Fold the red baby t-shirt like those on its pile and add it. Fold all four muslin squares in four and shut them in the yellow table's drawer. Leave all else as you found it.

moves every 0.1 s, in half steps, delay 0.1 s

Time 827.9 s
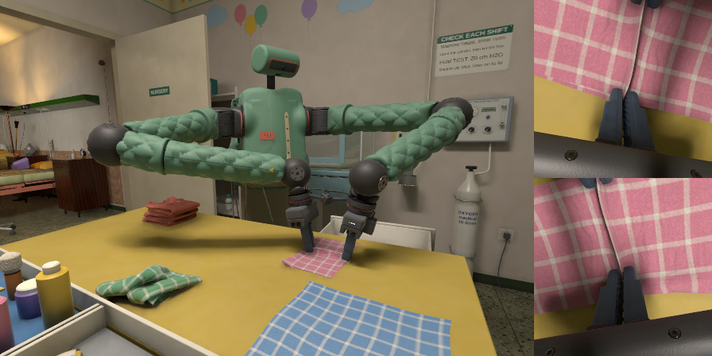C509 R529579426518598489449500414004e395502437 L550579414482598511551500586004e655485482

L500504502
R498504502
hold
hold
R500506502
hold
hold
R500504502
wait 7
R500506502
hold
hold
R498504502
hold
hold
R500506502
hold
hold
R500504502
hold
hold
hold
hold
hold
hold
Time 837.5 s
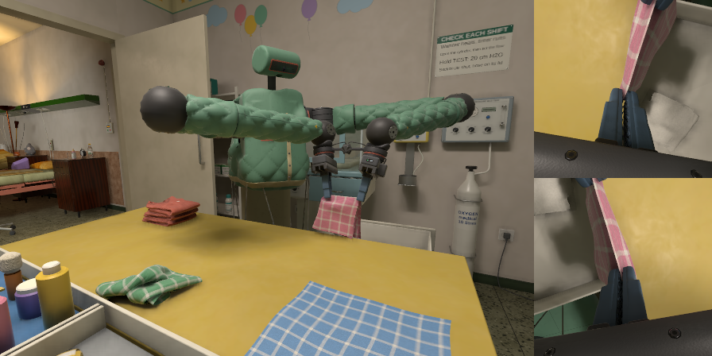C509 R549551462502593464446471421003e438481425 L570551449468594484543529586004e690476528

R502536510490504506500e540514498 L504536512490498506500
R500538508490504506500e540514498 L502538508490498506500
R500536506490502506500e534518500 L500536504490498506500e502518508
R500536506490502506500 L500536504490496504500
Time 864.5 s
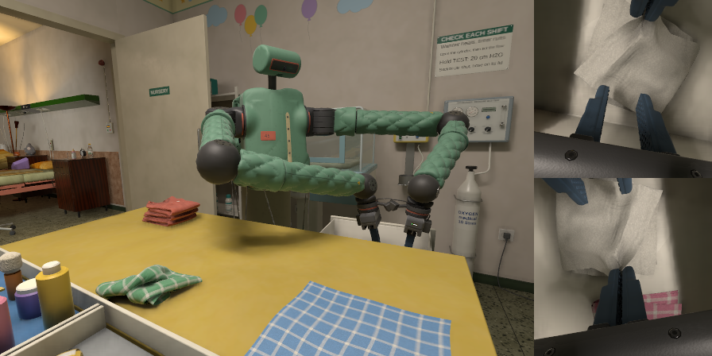C509 R594596467522597488450501414002e467514430 L612596456486599508551500586030e695491540

R506440508 L512454494502500500505
R508432508500500502500e518464496 L514452492
R506430506e514462496 L518454490
R506430500e510464496 L520456488
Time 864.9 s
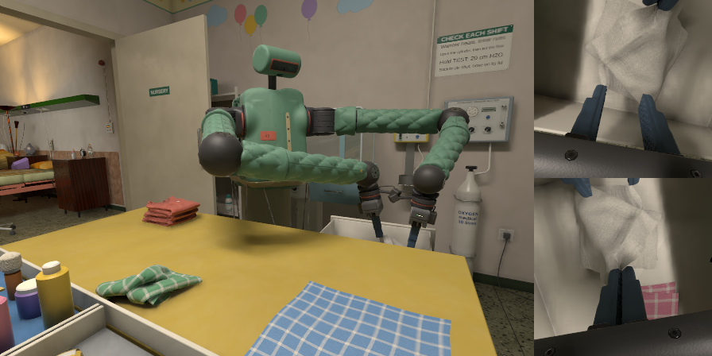C509 R595585468521597487449500414002e469508429 L615588454486599509551499586035e696487542

R506432498502500502500e508468496 L522456482
R506432496e512468498 L524456478
R508432496e510468498 L528460474
R508432494500500502500 L530460472
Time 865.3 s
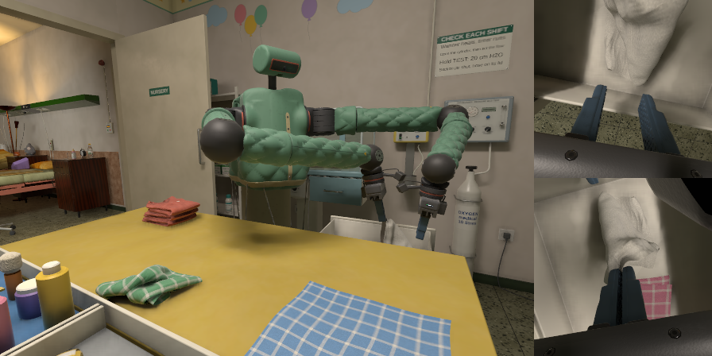C509 R597571468520597488449500414002e470500428 L620579451486599509551499586035e696484544

R508432496 L530462470500500500500
R508432496 L526462470
R508432496502500502500 L526464470
R506432498 L522466472
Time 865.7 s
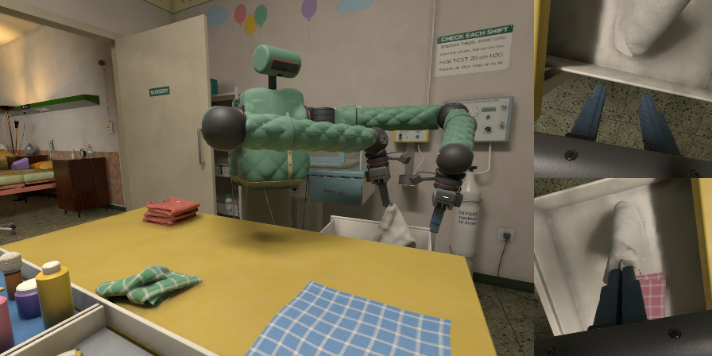C509 R599557467519598488449500414002e472492427 L626572444486599509551499586035e696482544

R504432498e508462500 L518468474
R500434498500500502500e508462498 L514468478500500500500e494490482
R498430496 L512468478
R496432496 L512470480
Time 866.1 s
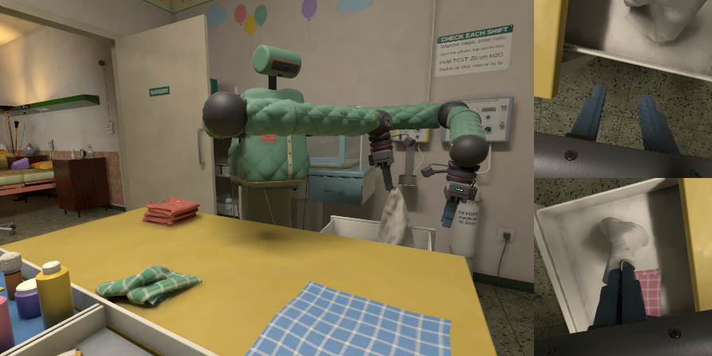C509 R600544465517598489449500414002e473484427 L631566438485599509551499586035e696480542

R496432490500500502500 L510470480
R494434488502500502500 L508472480
R492434488 L506474480
R490432486 L506476480
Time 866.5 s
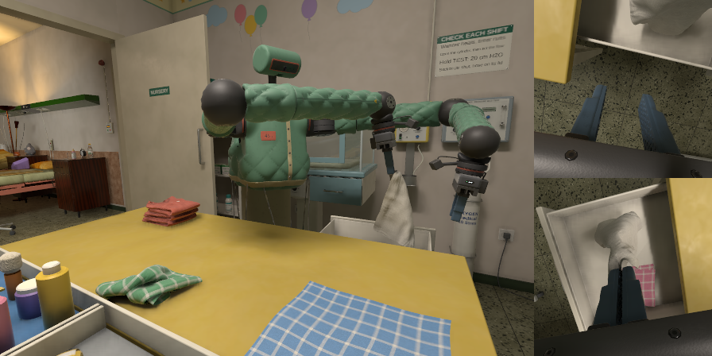C509 R600530464516598490449500414002e472477427 L633560434485598509551499586035e695478540

R490434486500500502500e498470502 L504476482
R490442486e498472502 L502480486
R492450490e498478502 L500482488
R492464492 L498488492
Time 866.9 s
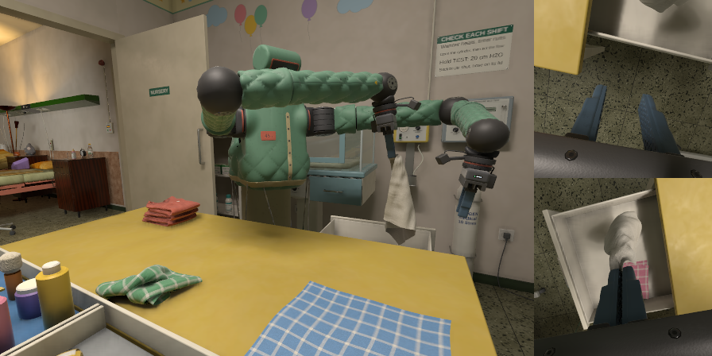C509 R598517460515598491449500414002e470469427 L634556430485598509551499586035e694477538

R494474494 L498490494
R496486498
hold
L496496502
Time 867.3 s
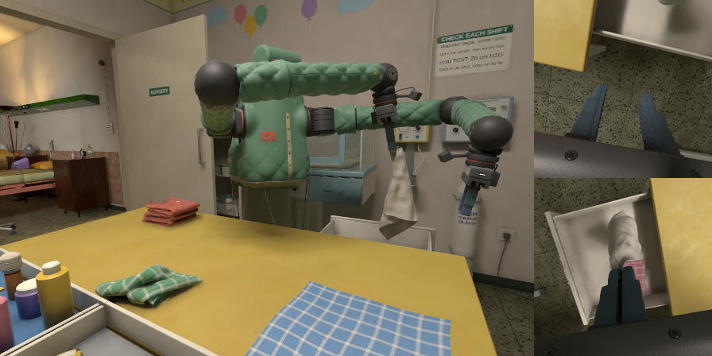C509 R597512459515598491449500414002e469467428 L635555428485599509551499586035e694476537

hold
hold
L498496502
hold
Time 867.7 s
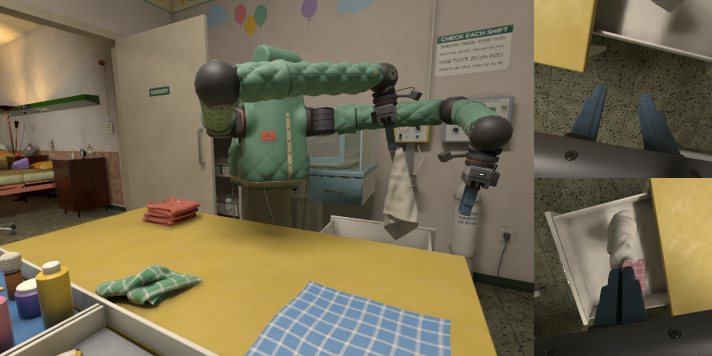C509 R598512459515598491449500414002e469467428 L634555428485599509551499586035e694476537

hold
hold
L498496502
hold
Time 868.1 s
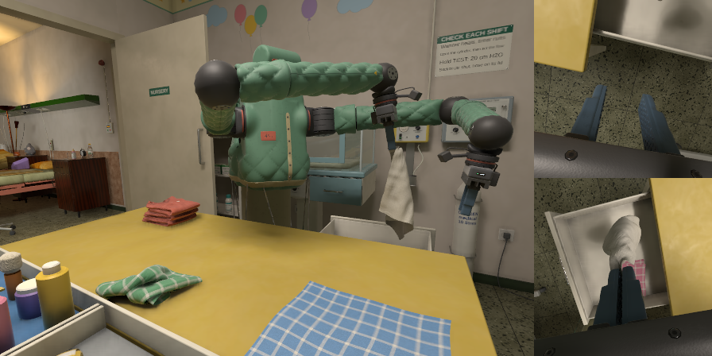C509 R598512459515598491449500414002e469467428 L634555428485599509551499586035e694476537

hold
L498496502
hold
hold
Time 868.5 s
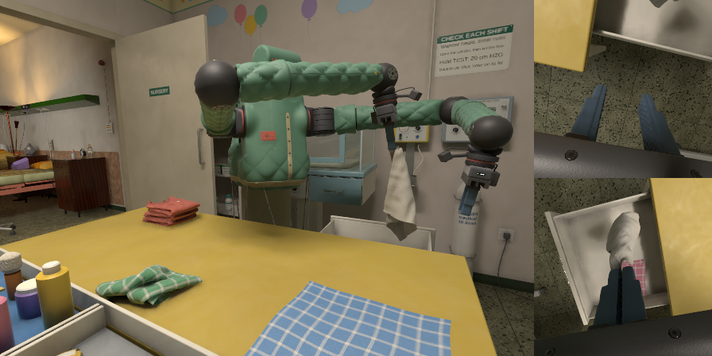C509 R598512459515598491449500414002e469467428 L635555428485599509551499586035e694476537

hold
hold
hold
hold
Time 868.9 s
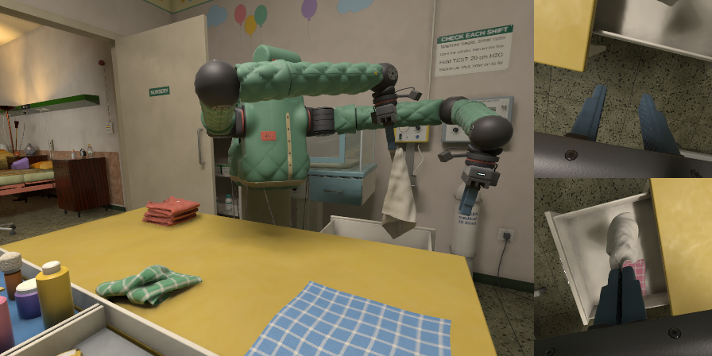C509 R598512459515598491449500414002e469467428 L635555428485599509551499586035e694476537

hold
hold
hold
hold
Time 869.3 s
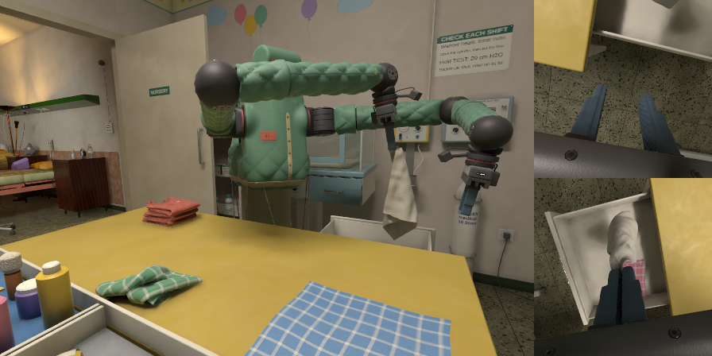C509 R598512459515598491449500414002e469467428 L635555428485599509551499586035e694476537

hold
hold
hold
hold
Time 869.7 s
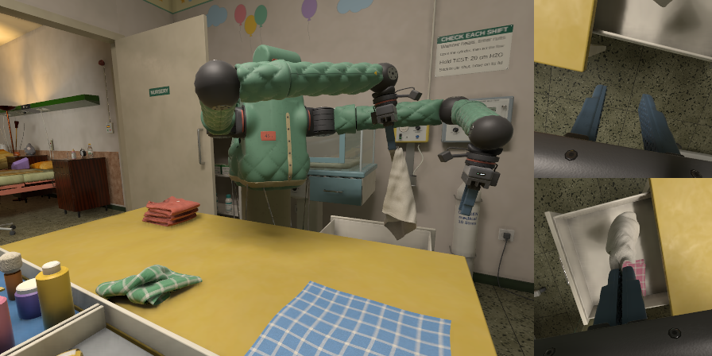C509 R598512459515598491449500414002e469467428 L635555428485599509551499586035e694476537

hold
hold
hold
hold
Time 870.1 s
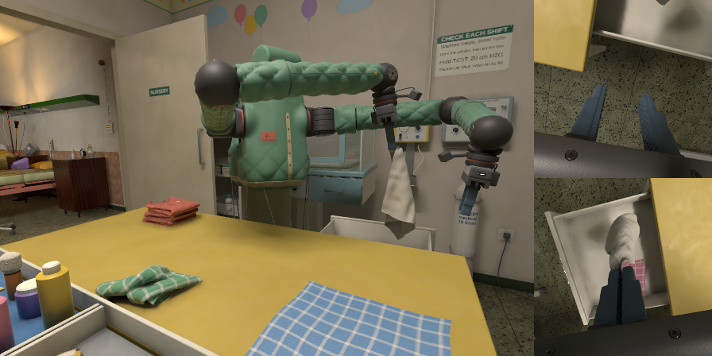C509 R598512459515598491449500414002e469467428 L635555428485599509551499586035e694476537

hold
hold
hold
hold
